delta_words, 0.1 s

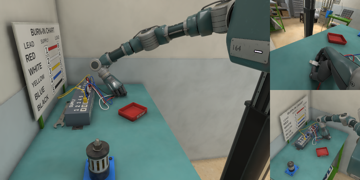R -59 378 827, 36 89 28, 62 0 -78, 14, tips 18 27 106, 17 67 108, 6 44 74, -10 41 66, -21 39 59. Base. Camera 1194, 2 39 92, 100 -4 0

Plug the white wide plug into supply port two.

R down 1 close 6t500504500i501495500m500500500r500500500l500500499 B500500500
